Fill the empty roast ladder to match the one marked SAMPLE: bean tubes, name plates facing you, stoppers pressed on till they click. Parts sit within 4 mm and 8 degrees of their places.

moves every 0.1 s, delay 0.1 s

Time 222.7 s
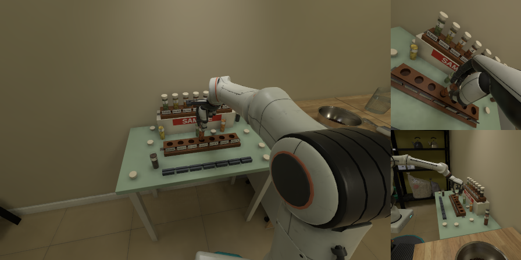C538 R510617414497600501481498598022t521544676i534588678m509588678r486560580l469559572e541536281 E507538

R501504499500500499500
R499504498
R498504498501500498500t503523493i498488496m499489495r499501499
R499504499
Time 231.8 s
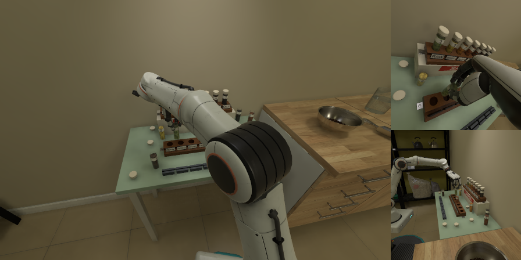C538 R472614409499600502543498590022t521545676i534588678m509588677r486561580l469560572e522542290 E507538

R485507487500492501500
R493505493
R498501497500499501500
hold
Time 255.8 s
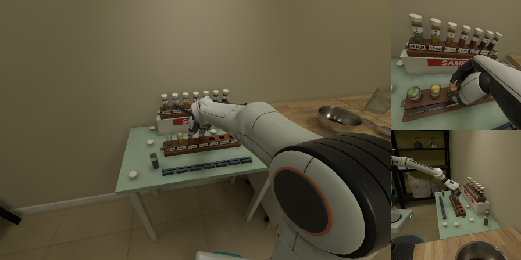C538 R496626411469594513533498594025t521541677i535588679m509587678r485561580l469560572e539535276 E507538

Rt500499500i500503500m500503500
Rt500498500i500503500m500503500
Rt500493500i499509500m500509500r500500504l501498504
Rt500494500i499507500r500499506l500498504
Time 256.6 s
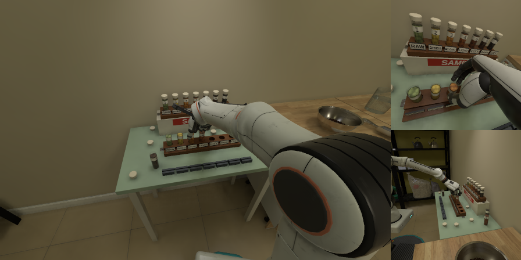C538 R496626411469594512533498594040t521536677i533597678m509598678r486557589l469557579e539535276 E507538

R501492499r500500503
R501480499l500500502
R504472500r500499502l500501502
R510470501r500499501
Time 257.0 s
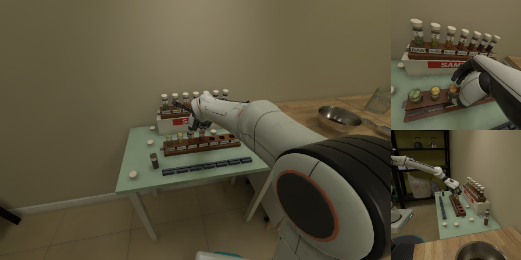C538 R497619411469594513533498594040t522536677i533597678m509598678r486558593l469555584e539534274 E507538

R521472503
R534475506
R544480510
R548484513
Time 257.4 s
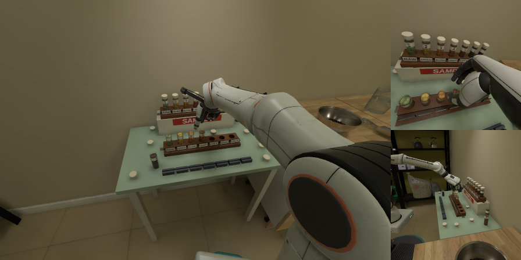C538 R510608414469594513533498595040t522536677i533597678m509598678r486557594l469555585e542534273 E507538

R547488515
R546490518501500498500
R546492521502500496500
R544494524502500494500
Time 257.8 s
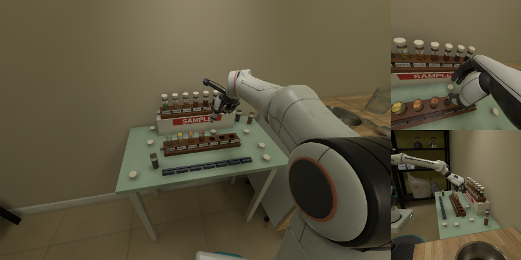C538 R531604422471595513532497595040t522536677i533597678m509598678r486557594l469555585e544535278 E507538

R542496526503500493500
R540498529504500492500
R537500531504500491500
R535503533504500490500
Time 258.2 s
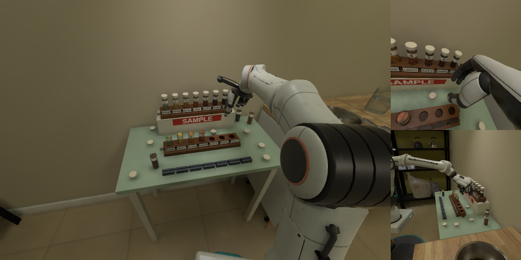C538 R549604436482597516530490595040t522536677i533597678m509598678r486557594l469555585e547539290 E507538

R533505535505500490500
R531508537505499491500
R528511538505499491500
R525514539505500491500
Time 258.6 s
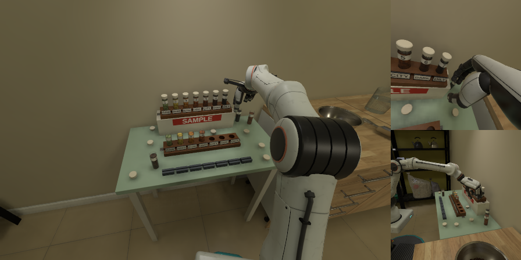C538 R564607452495598521526481595040t522536677i533597678m509598678r486557594l469555585e550546304 E507538

R521516538505500492500
R519519538504500493500
R515520532504500494500
R509519523
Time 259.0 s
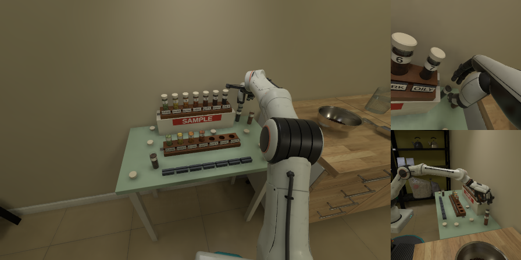C538 R573616469504597524524476594040t522536677i533597678m509598678r486557594l469555585e553558318 E507538

R504511513503500498500
R501504505
hold
hold
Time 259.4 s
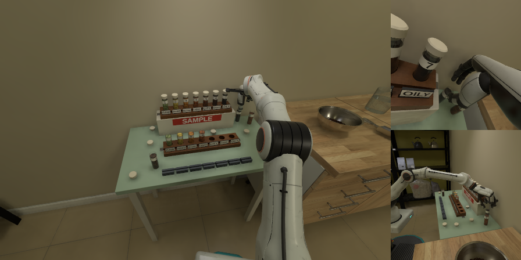C538 R574619472506596526523473594040t522536677i533597678m509598678r486557594l469555585e553561321 E507538

hold
hold
hold
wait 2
R499510499t500506500i500496500m500495500
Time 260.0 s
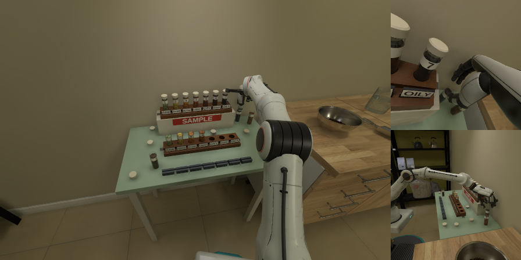C538 R574619472506596526523473593040t522536677i533597678m509598678r486557594l469555585e553561321 E507538

R499521499
R500522499i500496500m500495500
R500514499t500505500i500496500m500495500
R500505499i500496500m500495500
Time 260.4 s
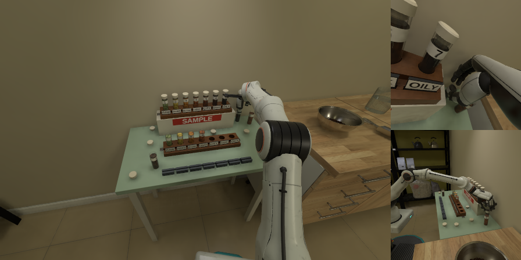C538 R574627472506596526523473593029t522542677i533592678m509592678r486557594l469555585e553561321 E507538

Rt500499500i500496500m500499500
Rt500504499i500499500m500498499
Rt501513497i499496499m500495498r500501497l501500497
Rt502522494i499493498m500491497r500500496l501501496
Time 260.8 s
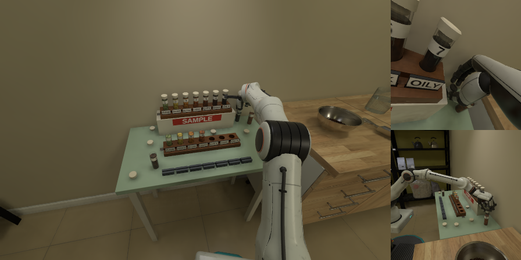C538 R573628473506596526523473593026t522543677i534590678m509591678r486557593l469556584e553561322 E507538

R501497498t502523493i499490497m500489496r500500496
R501489497t501522493i499489497m499488496r500500496l501501496
R501479493r500500496
R500474480500497500500r500500496l501501497
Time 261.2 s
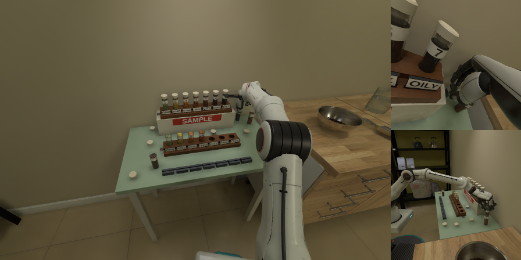C538 R574624471506596526523473593023t522545676i534590678m508589678r486557588l470557579e553560320 E507538

R499477466500494500500t502522493r500501496l500501497
R497482456499491501500
R492489452498488501500r500501496l500501497
R487494451498486502500
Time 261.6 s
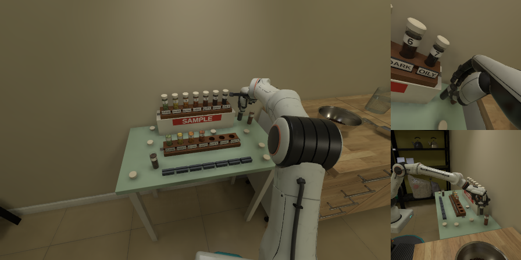C538 R571616454503596527511473596023t522545676i534590678m508589678r486558584l470558576e553547304 E507538

R484497452497486502500r499501497l500501497
R480498454497486502500
R477499456497487502500r499502498l500501498
R476499459497488502500
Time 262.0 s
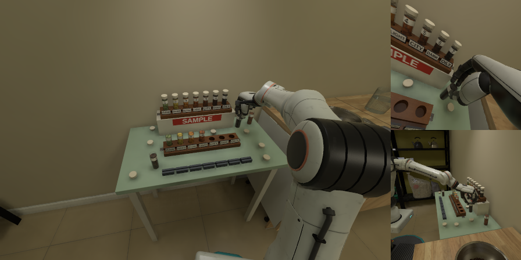C538 R563615434497597525492475596023t522545676i534590678m508589678r486559581l469559573e551539288 E507538

R476499464497490502500
R482502473498494502500
R489505484498497501500
R494504492
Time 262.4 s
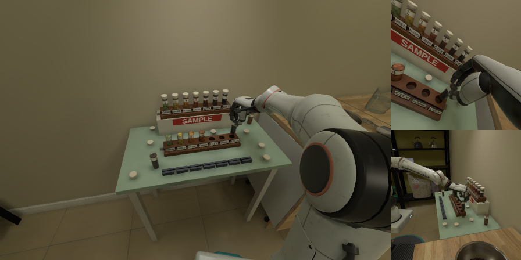C538 R555616422494597523483476595023t522545676i534590678m508589678r486560580l469560572e549536279 E507538

hold
hold
hold
hold
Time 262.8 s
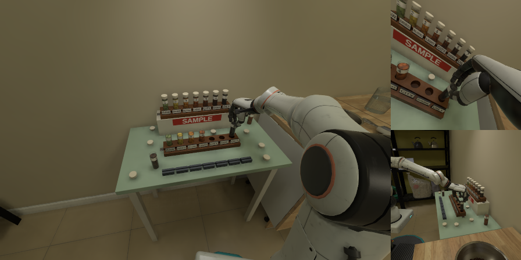C538 R554617422493597522482477596023t522545676i534590678m508589678r486560580l469560572e549536279 E507538

R501499499
R502501499
R502502499
R501503499i498489497r500501499
R500504499501500499500
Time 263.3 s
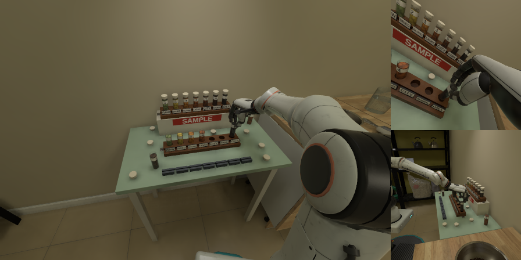C538 R555618422493597522482477596023t522545676i534590678m508589678r486560580l469560572e549536280 E507538

R499504498
R498504498501500499500
R499504498
R500504499
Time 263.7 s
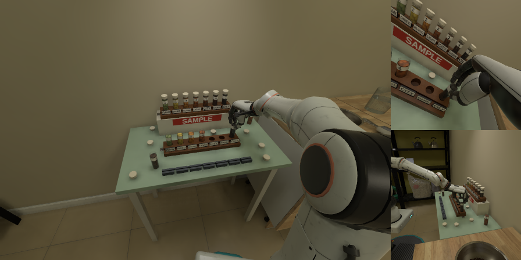C538 R554620422494597523482476595023t522545677i534589678m508589678r486561579l469560572e549536280 E507538

R501504499
R501505499
R500505499
R500504499
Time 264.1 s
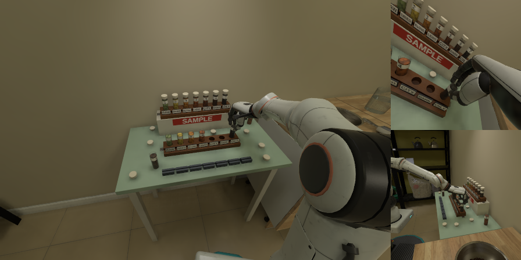C538 R554623422494597523482476595023t522545677i534589678m508589678r486561579l469560572e549536280 E507538

R500504498
R500504498
R500504499
R500504500
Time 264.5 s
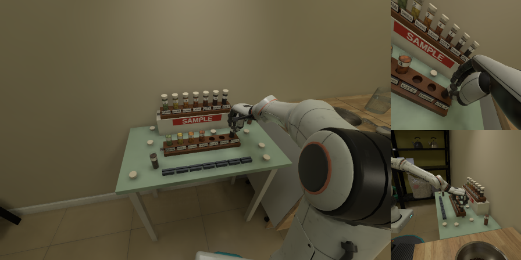C538 R554625422494597523482476595023t522545677i534589678m508589678r486561579l469560572e549536281 E507538

hold
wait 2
Rt501517495i498491497m500492497
Rt500506499i499497499m500497499
Rt500499500i500501500m500501500
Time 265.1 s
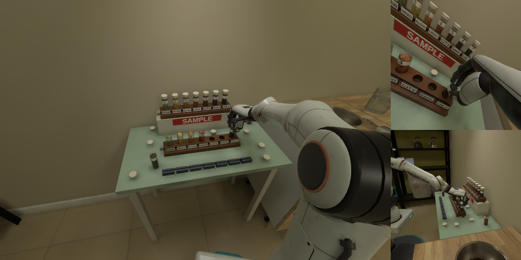C538 R554626422494597523482476595023t522545677i534589678m508589678r486561579l469560572e549536281 E507538

Rt500499500
Rt500499500i500502500m500502500
Rt500498500i500502500m500502500
Rt500494500i500506500m500506500r500499502l500499502
Rt500493500i500506500m500507500r500496504
Ri500504500m501504500r500497509l501497507
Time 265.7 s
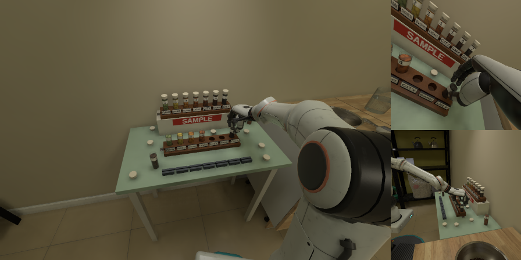C538 R554626422494597523482476595034t521539677i534595678m508594678r486560580l469559573e549536281 E507538

Rt500498500r500499506l501498504
R501497499r500500504l501498508
R501487498r500500503l501499506
R501476499l501499506
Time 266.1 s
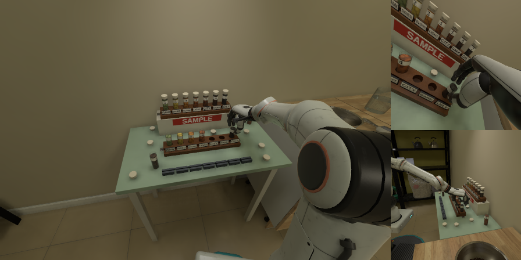C538 R554625422494597523482476595040t521535677i534597678m509597678r486557588l469556580e549536280 E507538

R503468502r500500503
R509468507r500500503
R519474517r500500503
R528483526499500500500
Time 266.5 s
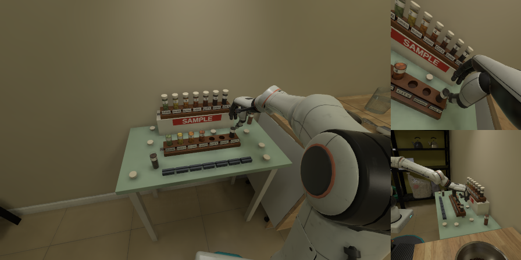C538 R557612424495597523482476595040t521535677i534597678m509597678r486557592l470555585e550536282 E507538

R533493532498501500500
R535500534498502500500r500500501
R533505535499503499500
R532507535499503499500
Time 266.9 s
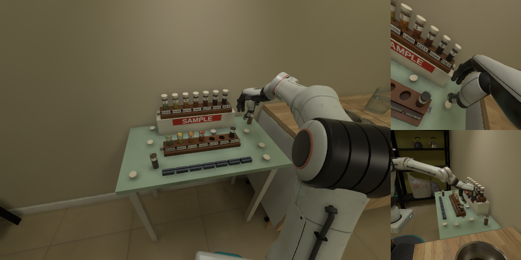C538 R572610438495598519484480597040t521535677i534597678m509597678r486557593l470555585e557544298 E507538

R531510536498503499500
R531512536498503499500
R526512534499503499500
R523510532500503499500
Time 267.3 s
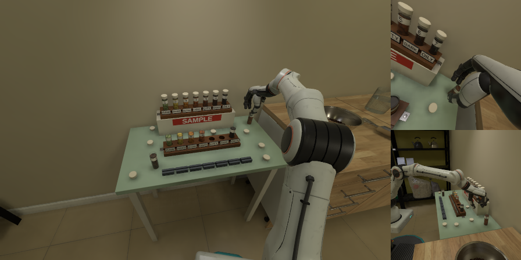C538 R585615454497599514487485598040t521535677i534597678m509597678r486557594l470555585e564559317 E507538

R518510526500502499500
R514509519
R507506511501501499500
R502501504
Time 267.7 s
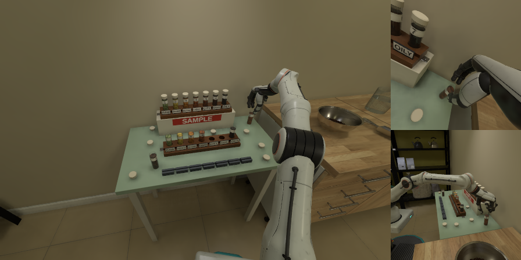C538 R593620464498599513490487599040t521535677i534597678m509597678r486557594l470555585e569573327 E507538

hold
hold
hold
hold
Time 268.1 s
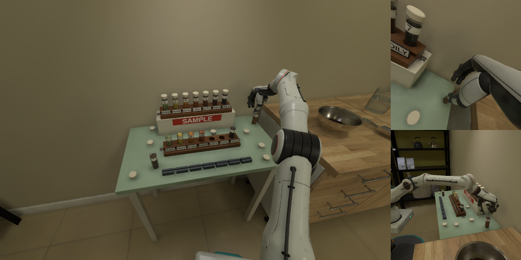C538 R593620465498599513490487599040t521535677i534597678m509597678r486557594l470555585e569573327 E507538

R508498499501502500500
R516498499501505500500
R518499499500506500500
R514500499500505500500
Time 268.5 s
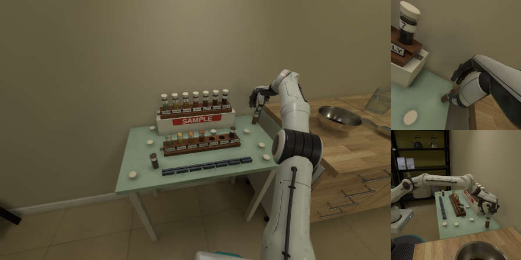C538 R598620465499599514495486599040t521535677i534597678m509597678r486557594l470555585e570574327 E507538

R508500499
hold
hold
R500510499t500504500i500497500m500497500
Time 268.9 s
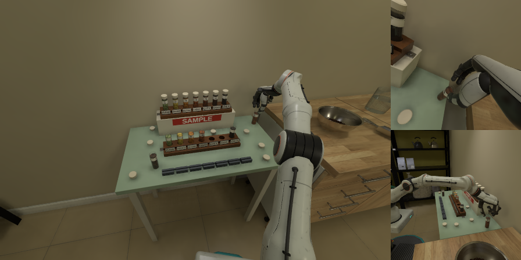C538 R601620465499599514498486599040t521535677i534597678m509597678r486557594l470555585e570574327 E507538

R500519498t500506500i500495500m500495500
R500518499t500506500m500495500
R499510499t500506500i500495500m500495500
R499505499t500505500i500495500m500495500
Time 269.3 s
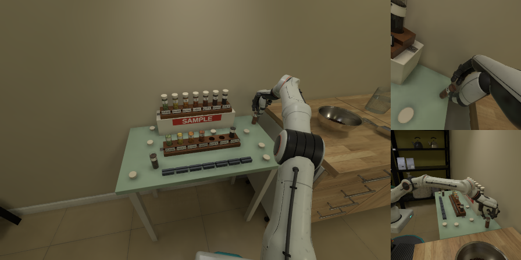C538 R601627465499599514498486599030t522541677i534593678m509592678r486557594l470555585e570573326 E507538

Rt500505500i500495500m500495500
R500499499t500502500i499499500m500499500
Rt501510497i499497499m500496498r500500498l500500498
Rt502519494i498493497m499493496r500500496l501500496
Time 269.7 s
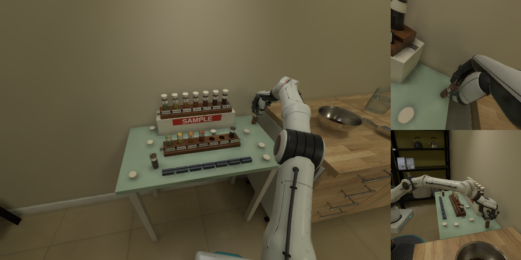C538 R600628465500599514498486599026t521543678i534590678m509590679r486557594l470555585e570573327 E507538

R499498498t502524492i498489496m499489495r500500496
R496491497r500500496l501501496
R492484494i499488497r500500496l501501496
R481483487r500500496
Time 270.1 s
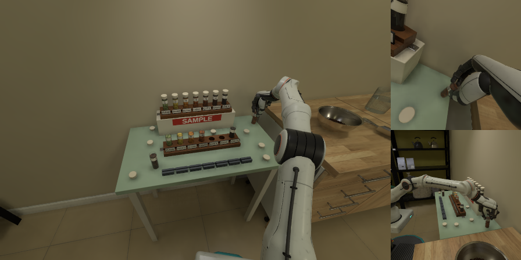C538 R599626464499599514498486599023t522545676i533590678m508589677r486557589l470556580e569570325 E507538

R471485480500499500500r500501496l500501497
R463486476499498500500i498489497r500501496l500501497
R460488474499497500500
R458490473499496500500r499501496l500501497
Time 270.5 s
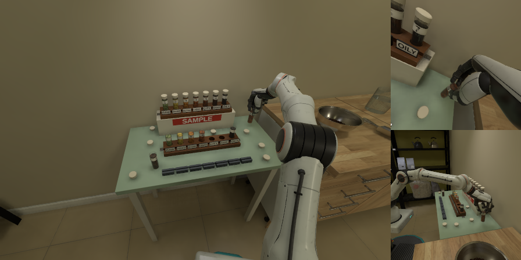C538 R586620456499599514496486599022t522545676i534589678m508589677r487558584l470557576e561555314 E507538

R458490473499497500500
R458491473499497501500
R458493473498496501500t501522493r500502499l500501499
R458494473498496501500
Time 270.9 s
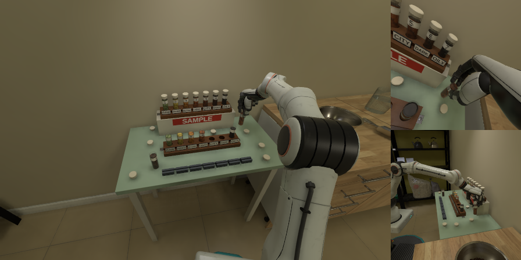C538 R568616444498599514492485599022t522545676i534589678m508589677r486558581l469558573e553545301 E507538

R458494473498496501500
R458495473499496501500r499502499
R458496473499496501500
R458497472498497501500
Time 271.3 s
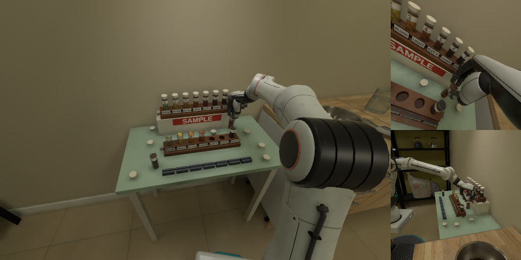C538 R549614432497599514486486598022t521545676i534589678m508589678r486560580l469559573e548539289 E507538

R459498473498497501500
R461499473499497501500
R464501475499498501500
R474505482
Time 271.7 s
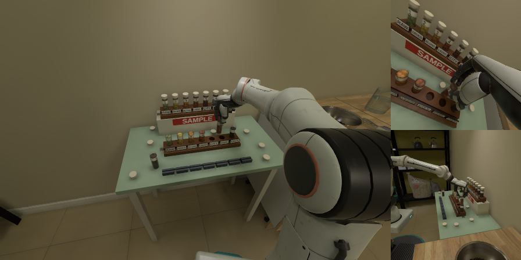C538 R531614420496599513483487598022t521545676i534589678m508589678r485561580l469559573e544535278 E507538

R484508489499499501500
R493505494
R499501498
hold
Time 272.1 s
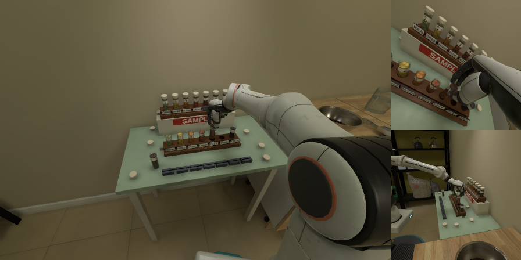C538 R525617416495599512482487598022t521545676i534589678m508589678r485561580l469559573e544535276 E507538

hold
hold
hold
R502499499
hold
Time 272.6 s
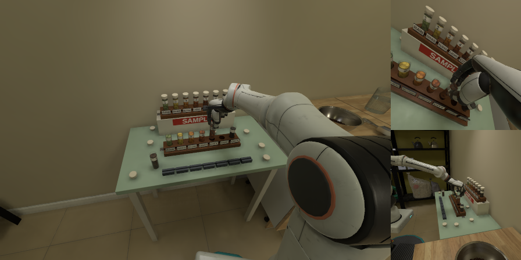C538 R525617416495599512482487598022t521545676i534589678m508589678r485561580l469559573e544535277 E507538

hold
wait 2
R501501499
R501503499
R501504499
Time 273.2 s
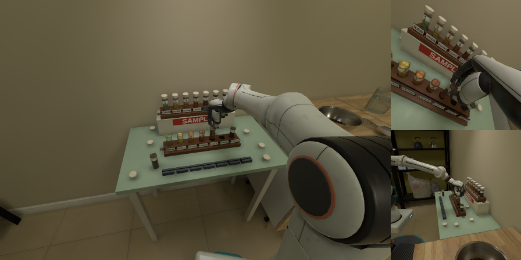C538 R525618416495599512482488598022t521545676i534589678m508589678r485561580l469559573e544535277 E507538

R501504499
R500504498
R500504498
R500504499
